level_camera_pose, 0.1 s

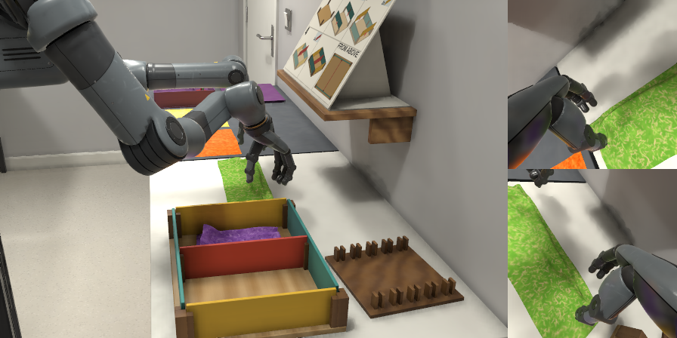R 27 520 1201, -17 98 -10, 83 20 52, 64, tips 17 6 123, 27 87 124, 6 87 125, -16 87 121. L -2 525 1467, -24 97 -4, -96 -25 -15, 50, tips 17 -13 124, 27 -80 125, 6 -80 124, -16 -80 121. Base. Camera 1416, 0 38 92, 100 0 0
R507630550483598490583520552064t500500500i500500500m500500500r500500500 L499631617476597496404475485050t500500500i500500500m500500500r500500500 B500500500

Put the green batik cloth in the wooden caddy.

R503630557490599489565515575064 L497628619479598497403479488050t500499500
